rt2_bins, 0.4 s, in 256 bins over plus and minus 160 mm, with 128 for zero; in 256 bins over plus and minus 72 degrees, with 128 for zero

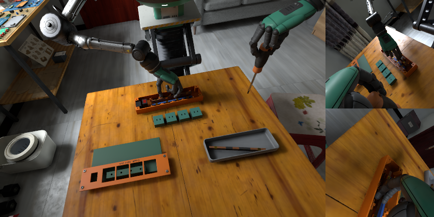R 341 -71 714, 22 -14 -96, 9 99 -12, 45, tips 14 17 124, 23 77 126, 6 78 125, -10 40 66, -21 39 59. L 440 225 928, 4 -4 -100, 12 99 -3, 24, tips 14 -27 124, 23 -65 125, 6 -67 126, -10 -43 56, -21 -38 54. Base. Camera 856 -111 1237, -64 1 -77, 13 99 -10

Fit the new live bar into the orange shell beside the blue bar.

0 128 127 125 122 128 129 131 129 127 128 128 128 128 128 128 129 128 128 128 128 128 128 128 128 128 128 128 128 230 128 128 128 128 128 128 128 128 128 128 128 128 128 128 128 128 128 128
